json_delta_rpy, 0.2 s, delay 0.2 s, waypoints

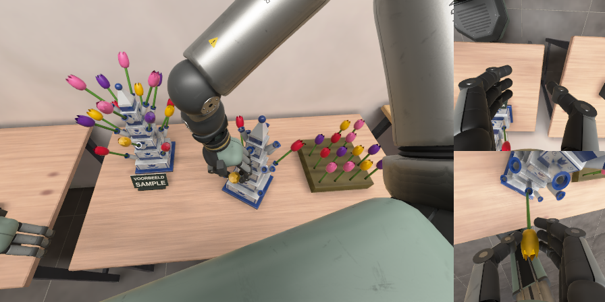R 358 -123 348, -7 -25 -96, -29 -92 26, 22, tips 0 -20 144, 23 16 146, 0 20 147, -23 19 147. L 368 423 276, 0 0 -100, 29 96 1, 55, tips 0 38 145, 23 -36 147, 0 -36 147, -23 -36 147. Base. Head -19 55. Camera 122 -21 825, 53 -19 -82, -32 -95 0

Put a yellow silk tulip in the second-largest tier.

{"right": {"position": {"x": 9.2, "y": -11.1, "z": -25.4}, "rotation": {"roll": 0.0, "pitch": -0.2, "yaw": 0.0}, "grip": 0.10, "thumb": {"thumb_x": 0.0, "thumb_y": 4.1, "thumb_z": -1.0}, "index": {"index_x": 0.0, "index_y": -1.0, "index_z": 0.0}, "middle": {"middle_x": 0.0, "middle_y": -5.0, "middle_z": -1.4}, "ring": {"ring_x": 0.0, "ring_y": -6.0, "ring_z": -2.0}}, "left": {"position": {"x": -0.5, "y": 0.5, "z": -0.1}, "grip": 0.45, "thumb": {"thumb_x": 0.0, "thumb_y": 0.1, "thumb_z": 0.0}, "index": {"index_x": 0.0, "index_y": 0.3, "index_z": 0.0}, "middle": {"middle_x": 0.0, "middle_y": -0.3, "middle_z": 0.0}, "ring": {"ring_x": 0.0, "ring_y": -0.1, "ring_z": 0.0}}, "base": {"forward": -0.4, "left": -0.2, "turn_left": 0.0}}
